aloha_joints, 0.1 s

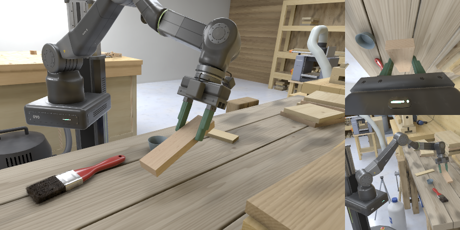R joints -64 63 44 -21 80 -75, 480 548 901, 27 -25 -93, 60 80 -5, 49. Torso joints 424. Camera 995 557 1113, -94 -9 -32, -11 99 4
[-1.120, 1.107, 0.763, -0.369, 1.400, -1.304, 0.45, 0.424]

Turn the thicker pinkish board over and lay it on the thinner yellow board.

[-1.096, 1.054, 0.737, -0.207, 1.436, -1.411, 0.36, 0.424]
